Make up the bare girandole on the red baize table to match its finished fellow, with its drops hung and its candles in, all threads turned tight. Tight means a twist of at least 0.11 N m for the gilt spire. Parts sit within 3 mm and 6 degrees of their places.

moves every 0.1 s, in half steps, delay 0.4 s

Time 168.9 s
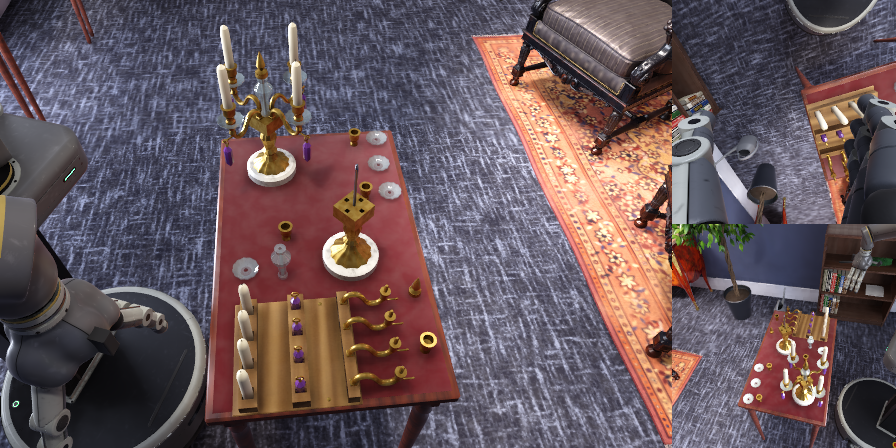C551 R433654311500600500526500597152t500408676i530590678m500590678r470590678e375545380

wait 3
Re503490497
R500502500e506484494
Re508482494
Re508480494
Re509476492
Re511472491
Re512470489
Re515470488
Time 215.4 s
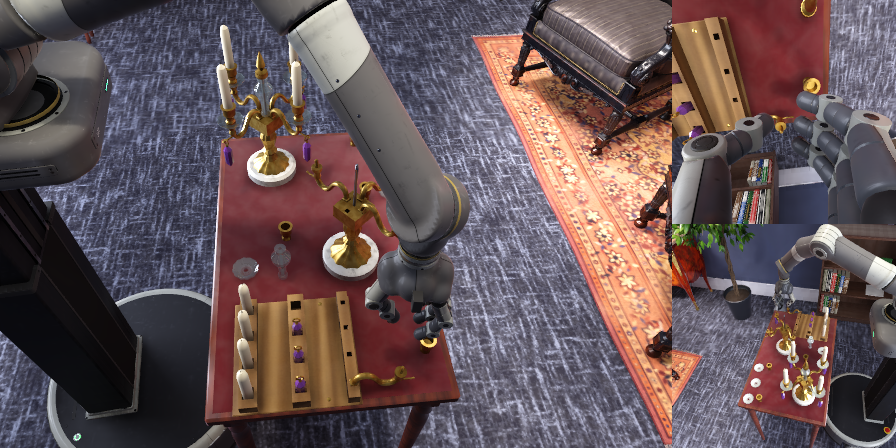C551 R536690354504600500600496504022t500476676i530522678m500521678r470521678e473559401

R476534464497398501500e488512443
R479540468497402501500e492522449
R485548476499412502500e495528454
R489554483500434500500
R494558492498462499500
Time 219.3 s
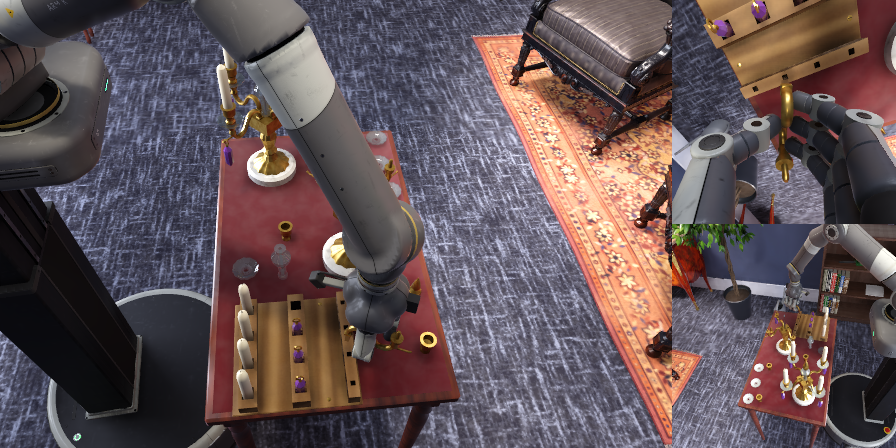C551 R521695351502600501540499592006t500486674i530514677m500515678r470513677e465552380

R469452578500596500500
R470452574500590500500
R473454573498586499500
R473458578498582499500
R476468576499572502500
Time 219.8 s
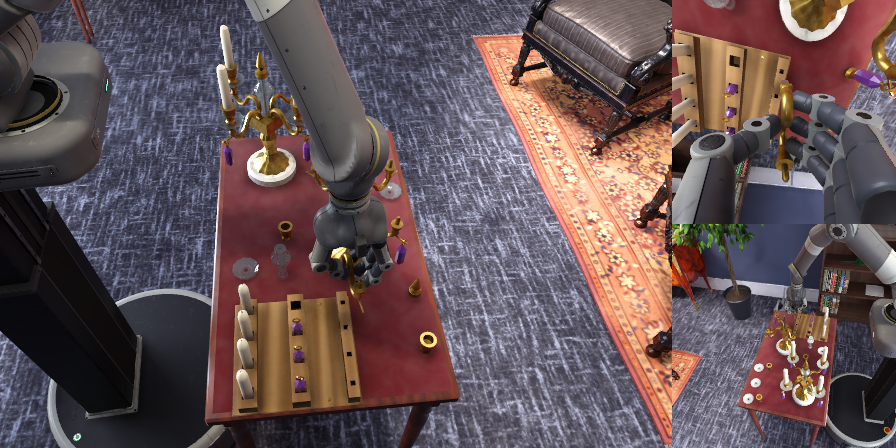C551 R512680374505600498598496518006t500486674i530514677m500515678r470513677e459536408

R482484570499558502500e472508583
R489498557499542502500
R494506542499526502500
R498506525499514502500
R499502508500504500500
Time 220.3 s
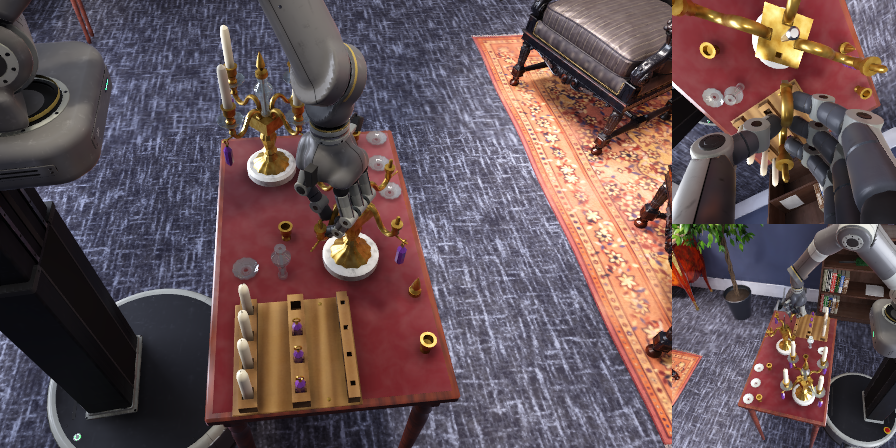C551 R504669394503600495583494445006t500486674i530514677m500515678r470513677e446529435

hold
hold
hold
R510508497498500499500e514502503
R515514494
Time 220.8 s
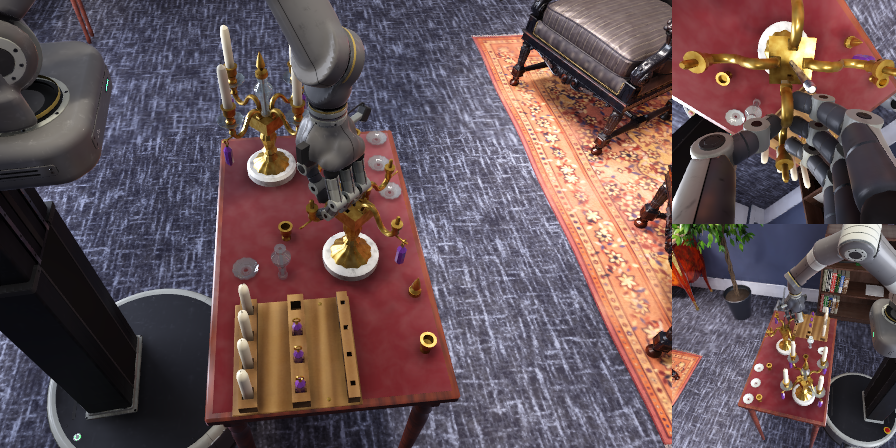C551 R503670402502600493572494431006t500486674i530514677m500515678r470513677e443531446

R510516495498500499500
R503512499t500511496i500494498m500489496r500495498
R500508500
R500512500
R500516500
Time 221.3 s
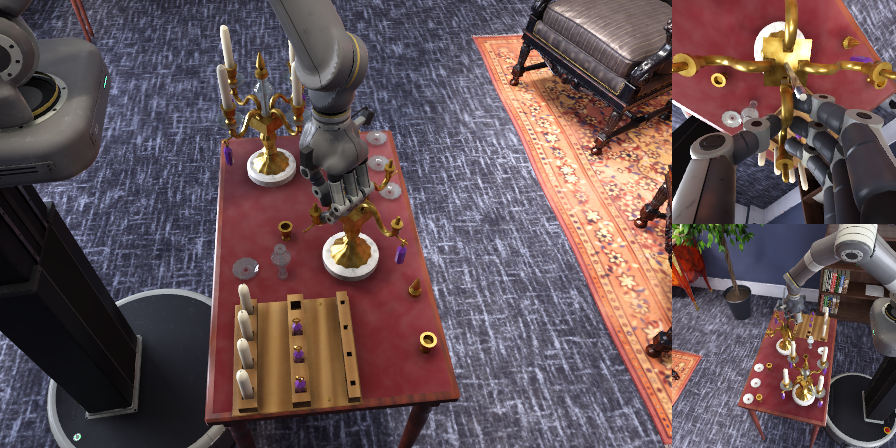C551 R505672402502600493572494431006t500486674i530514677m500515678r470513677e446532446

R500516500
R500516500
R500516500
R500514500
R500510500
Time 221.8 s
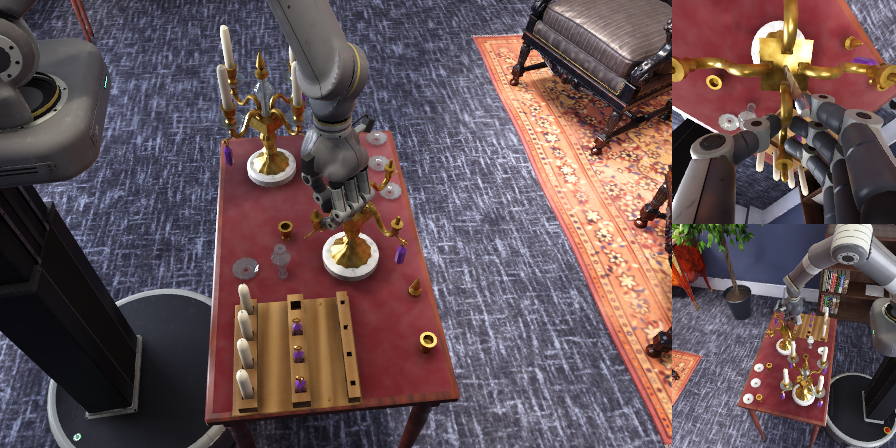C551 R505676402502600492572493431006t500485675i530514677m500515678r470512677e448535446

R500506500
hold
hold
Rt500506498i500497499m500494498r500498499
Rt500501500i500499500m500499500r500499500
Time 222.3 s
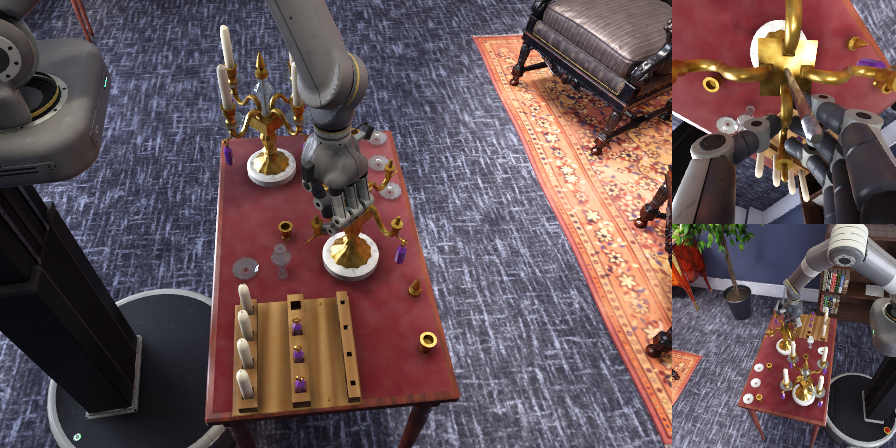C551 R505680402502600492572493431006t500485675i530514677m500515678r470512677e450537445

Rt500498500i500502500m500502500r500502500
Rt500497500i500503500m500503500r500503500
Rt500496500i500504500m500504500r500504500
Rt500494500i500506500m500505500r500506500
Rt500494501i500505501r500506501
Rr500505501
Rt500497501i500502501
Rt500498500r500502500
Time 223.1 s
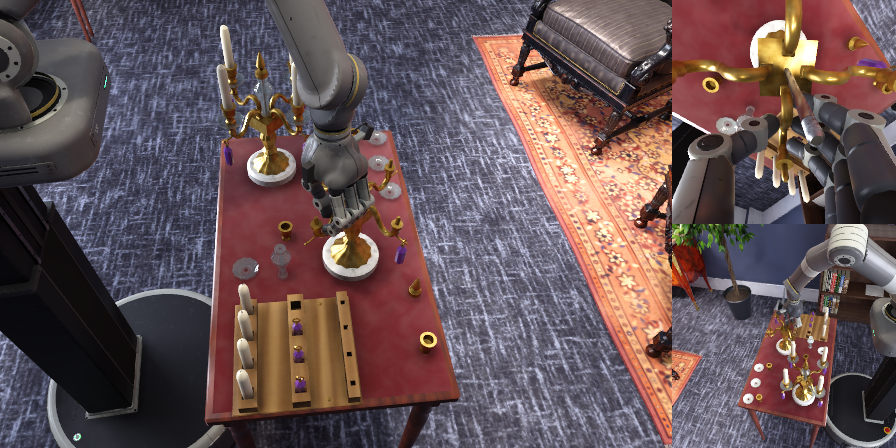C551 R505680402502600492572493431013t500482675i530517677m500518678r470515677e450537445

R498492499r500502500
R498480499i500502500
R500464500500502500500t500497500i500503500m500503500r500503500
R501448498500504500500i500503500
R505446487500516500500
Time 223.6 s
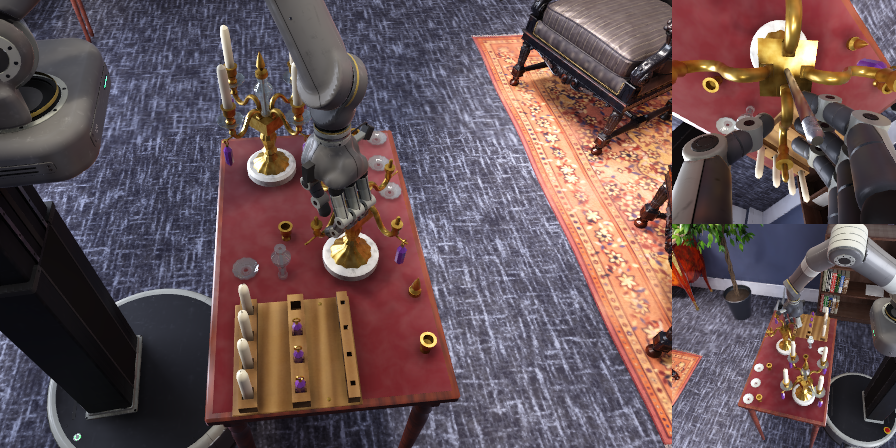C551 R505680402502600492572493431022t500476676i530522678m500522678r470521678e450537445

R512456464500534500500
R518476441502556501500t500499500
R514502420504578501500e546544495
R504524415503590499500e555558493
R488538424503594499500e552560490
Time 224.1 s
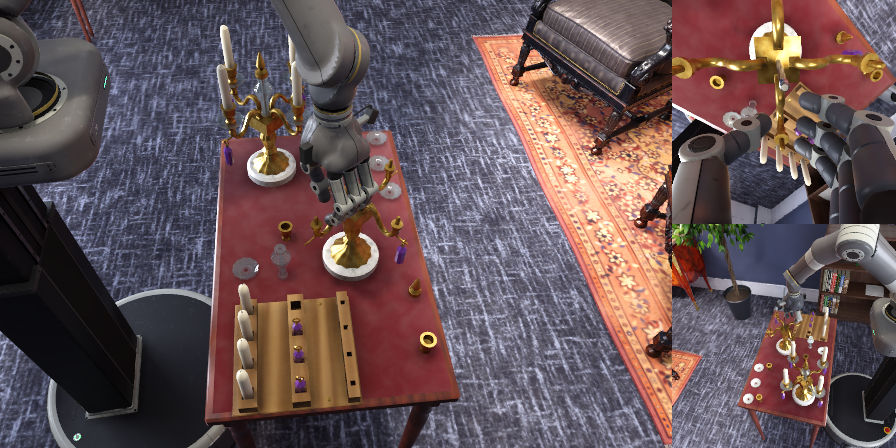C551 R506668399502600492565492424028t500474676i530525678m500525678r470524678e445532446

R471546435503594499500e545558492
R463552447501594496500e539558496
R456556455501596496500
R452558460501596496500
R450564462499594497500
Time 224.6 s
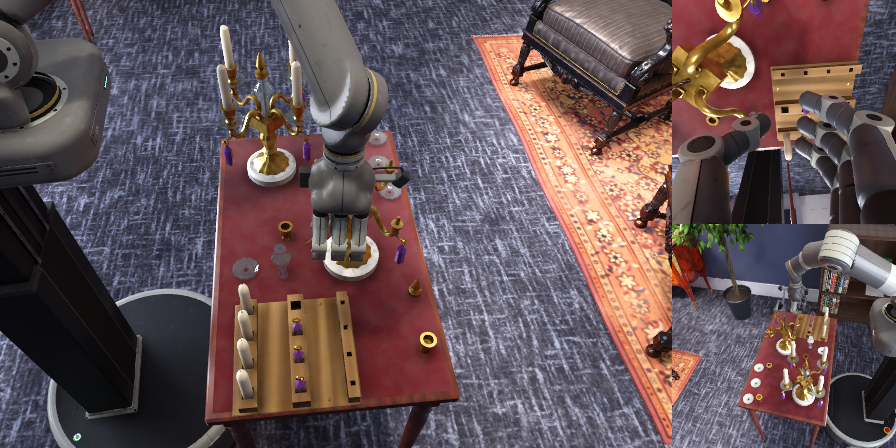C551 R506672379497600495491495401029t500473676i530525678m500525678r470525678e456543444

R449574464499594497500
R460582469499584497500
R474588476499568497500e529586495
R487580487499542497500
R495566496498516499500
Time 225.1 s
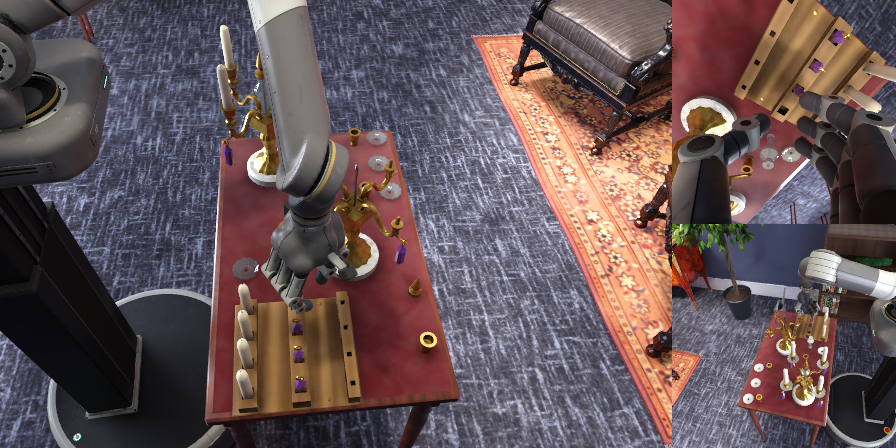C551 R494689367497600500415497448029t500473676i530525678m500525678r470525678e466560442

R500548500
R499530502
R500516500
R500506500501500498500
hold
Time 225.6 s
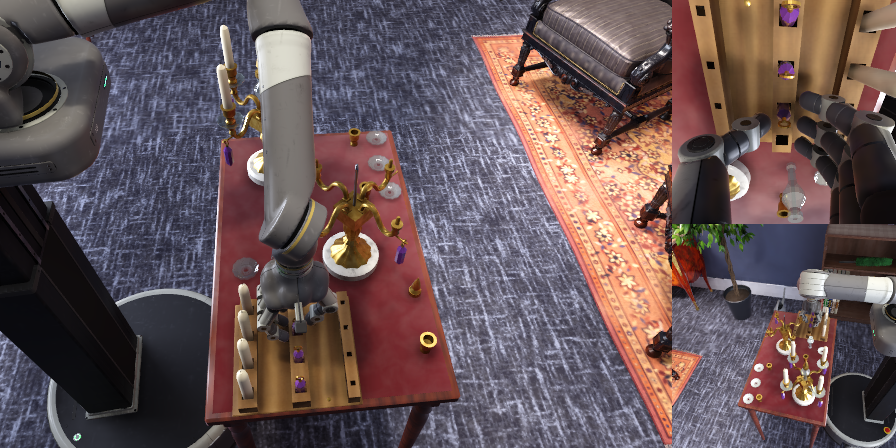C551 R489710363498600500401498490029t500473676i530525678m500525678r470525678e474580440

hold
hold
R499508502t500505500i500495500m500495500r500496500
R500516500
R501514498
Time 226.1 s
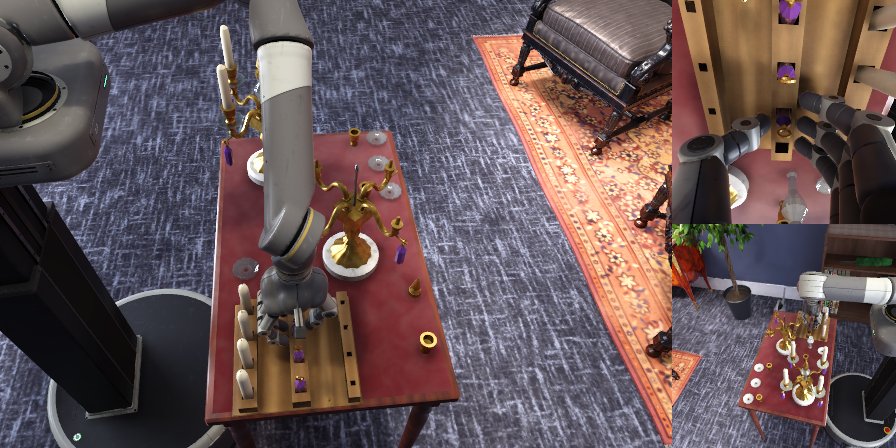C551 R489714363499600500401499490029t500473676i530525678m500525678r470525678e474583439

R501508498t500502499i500499500m500499500r500499500
Rt500505498i500498499m500498499r500498499
Rt500501500i500499500m500499500r500501500
R500500500t500503500i500498500m500498500r500499500
Rt500498501i500496500m500501500r500497501
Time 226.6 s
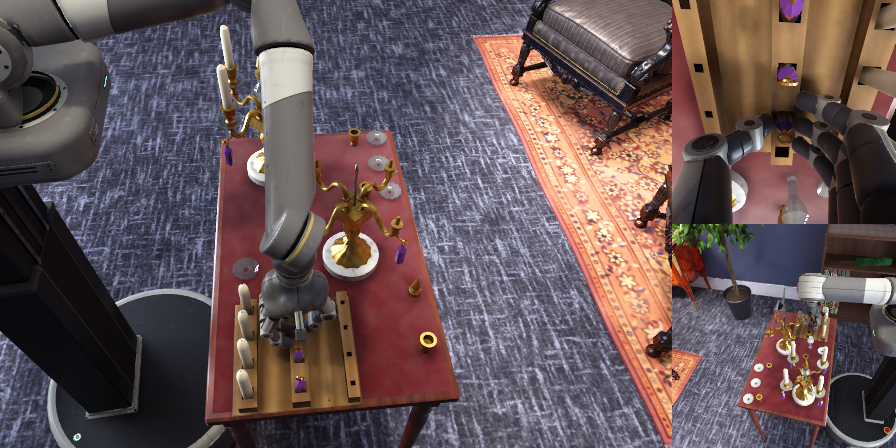C551 R489716363498600500401499489020t500477676i530520678m500521678r470521678e475585438

Ri500496500
Ri500499500m500501500r500496500
Ri500501500r500495500
Rt500502500i500499500m500499500r500499500
Rt500505498i500498499m500498499r500499499
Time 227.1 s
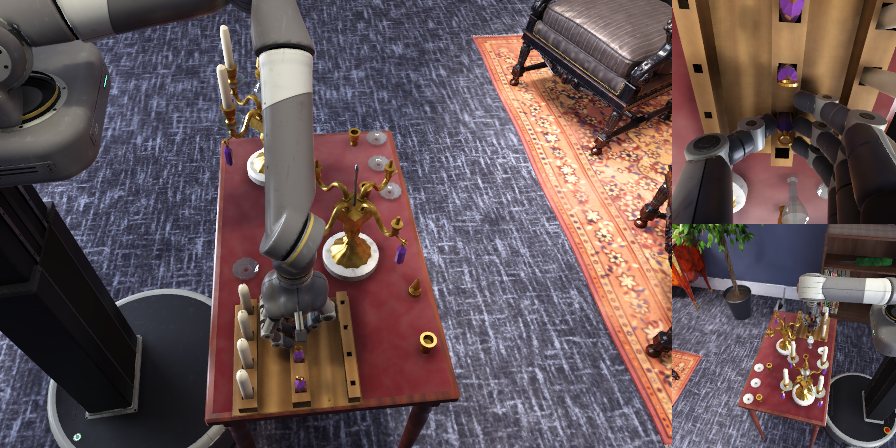C551 R489716363499600500401499490018t500479675i530518678m500520678r470520678e475586438

Rt500505499r500499499
hold
Rt500503499i500498500m500497500r500497499
hold
Rt500503499
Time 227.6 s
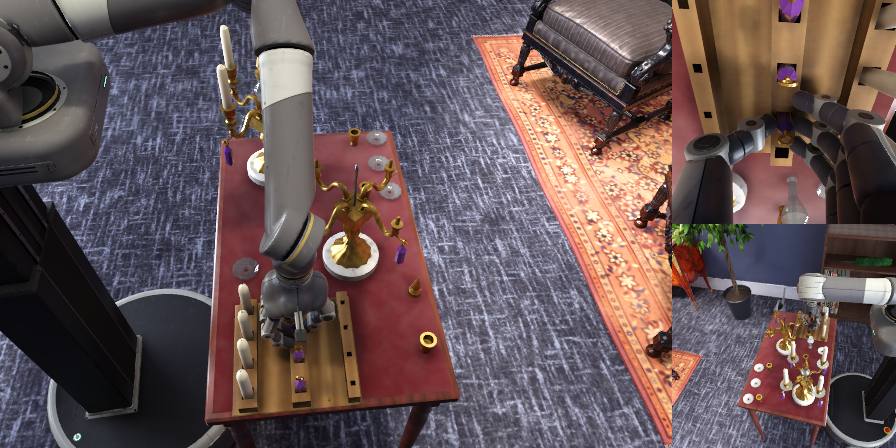C551 R489716363498600500401498489017t500480675i530517678m500520678r470518678e475585438

Ri500499500m500496499r500496499
hold
hold
R500486500i500499500
R500470500
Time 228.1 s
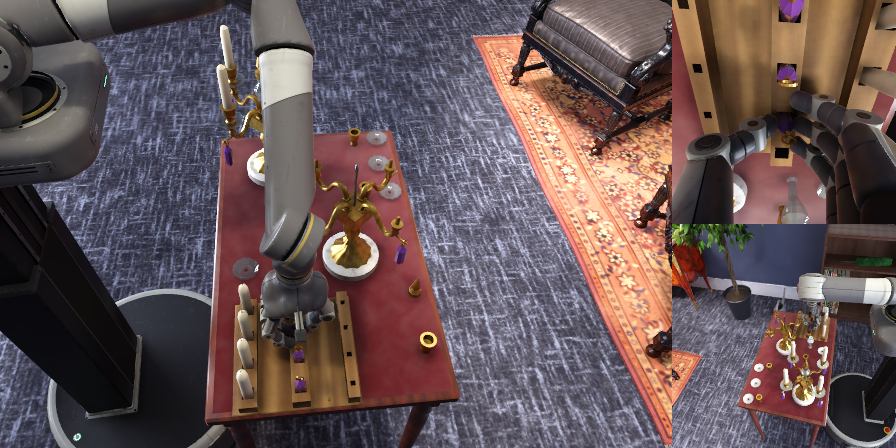C551 R489716363498600500401499489016t500481675i530515677m500520678r470518678e475586438

R500458500m500495499
R499450504500506500500
R499438515499532502500e481466530
R499430529501558504500t500503499e474468544
R495442547501574504500e470478555
R495458558501580503500m500495498e469492561
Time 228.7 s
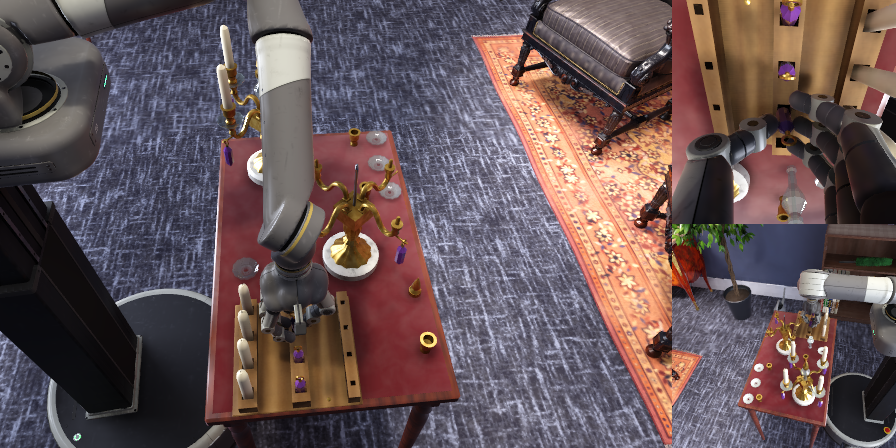C551 R489709363499600500400499490015t500481675i530514677m500520678r470515677e474581439

R498472556503572503500
R500478549503556503500
R502482537501538503500
R502486526502526501500
R499494515
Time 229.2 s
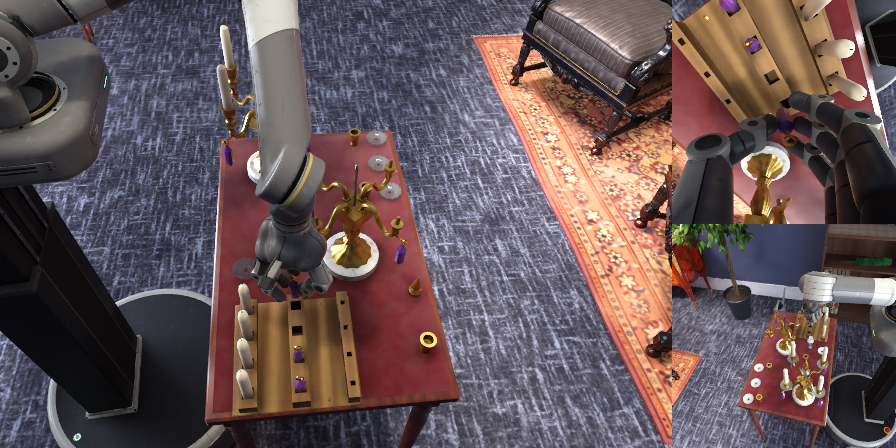C551 R488694374497600502412497548015t500481675i530514677m500520678r470514677e466574452

R501498504
hold
hold
R511502512504498506500
R522502522506494508500
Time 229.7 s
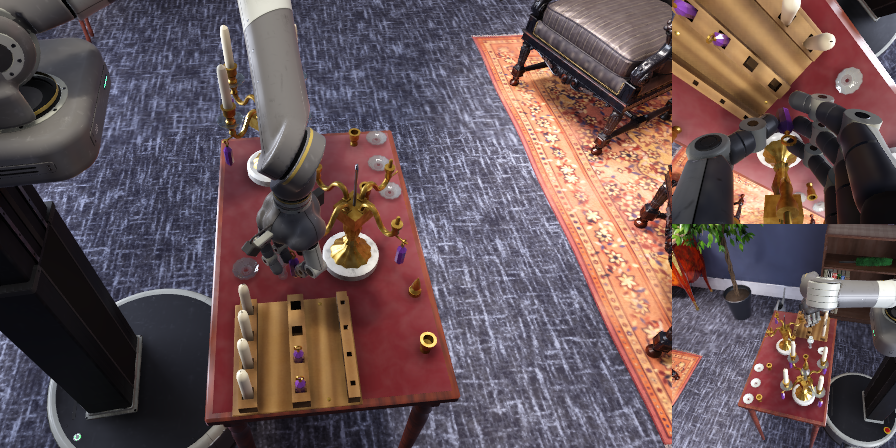C551 R488691381497600504429495570015t500481675i530514677m500520678r470514677e461573460

R521502520504496508500
R514500515
R513498513
R513498513
R511500510
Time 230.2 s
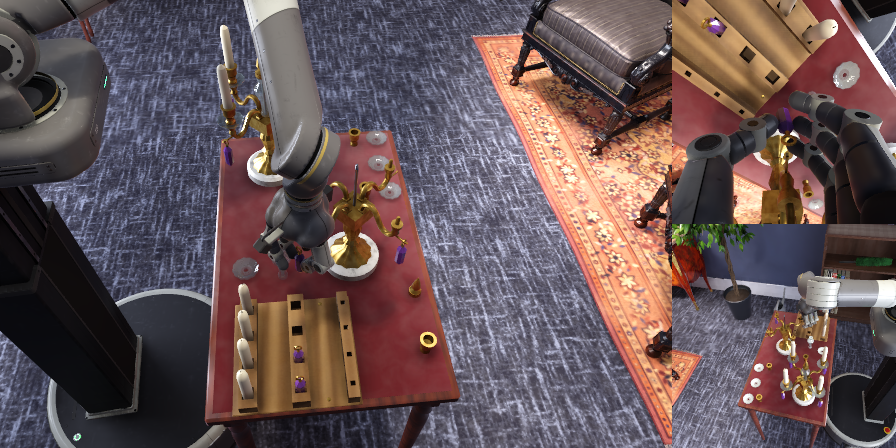C551 R490691384494600506428491568015t500481675i530514677m500520678r470514677e462573459

R509502510
R504504506
R501506503
hold
hold
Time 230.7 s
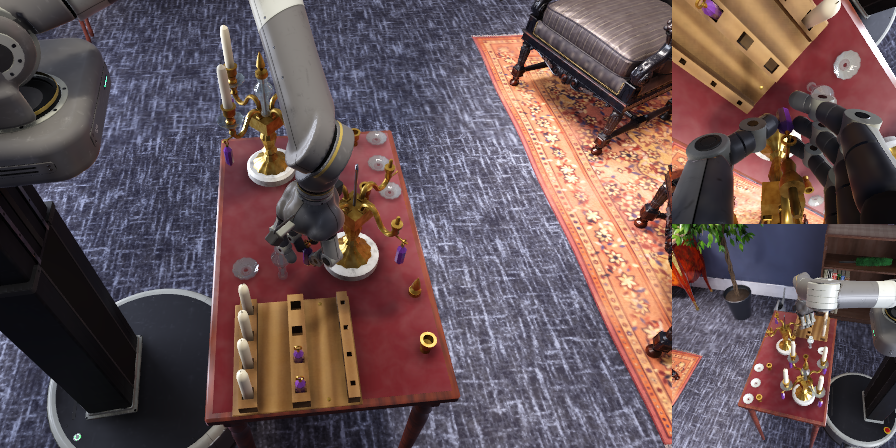C551 R494691388492599507428490568015t500481675i530514677m500520678r470514677e461573460

hold
Rt500502500m500497499
Rt500499500m500499500
Rt500498500i500502500m500502500r500502500
Rt500497500i500503500m500503500r500503500
Rt500496500i500505500m500504500r500505500
Rt500492500i500511500m500508500r500510500
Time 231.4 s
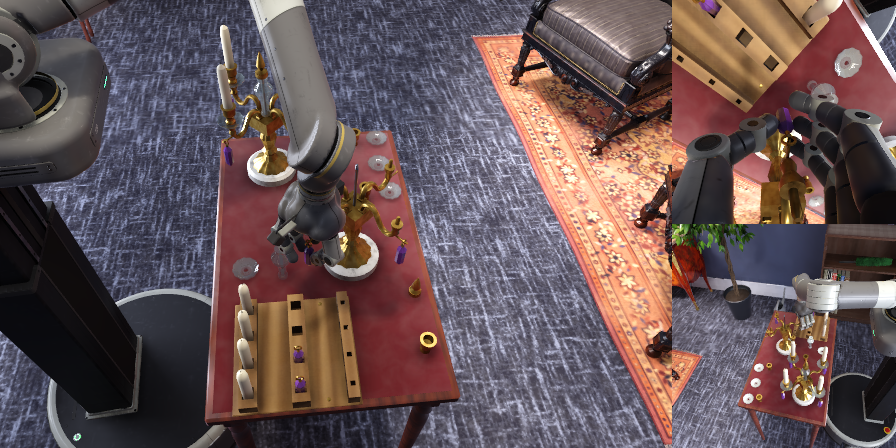C551 R494692389492599507428490568015t500481675i530514677m500520678r470514677e461574461

Ri500511501m500505500r500510501
hold
Rt500497501
hold
R496500494r500501500
